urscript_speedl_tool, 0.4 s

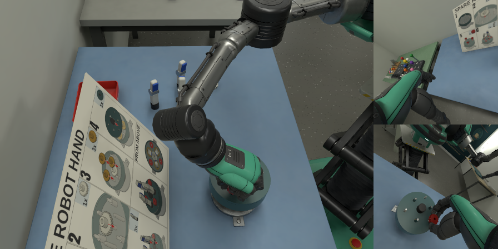R 103 565 301, 0 100 0, 99 0 -11, 18, tips 15 30 124, 24 63 125, 6 63 125, -10 43 56, -22 42 51. L 341 445 75, 0 100 0, 75 0 66, 96, tips 15 12 123, 21 -106 124, 4 -106 125, -12 -107 122, -28 -104 102. Base. Camera 686, 2 78 62, 100 -2 0

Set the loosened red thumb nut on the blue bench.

speedl(in_tool([0.129, -0.008, -0.077, 0.00, 0.00, 1.05]), a=5) # right
rq_move(245) # right
set_thumb([-0.003, -0.014, 0.005]) # right
set_index([0.001, 0.006, 0.000]) # right
set_middle([0.001, 0.008, 0.003]) # right
set_ring([0.000, 0.000, 0.000]) # right
set_little([0.000, 0.000, 0.000]) # right
speedl(in_tool([0.000, 0.000, 0.000, 0.00, 0.00, 0.00]), a=5) # left
rq_move(0) # left
set_thumb([0.000, 0.000, 0.000]) # left
set_index([0.000, 0.000, 0.000]) # left
set_middle([0.000, 0.000, 0.000]) # left
set_ring([0.000, 0.000, 0.000]) # left
set_little([0.000, 0.000, 0.000]) # left
set_base([0.000, 0.000, 0.000])
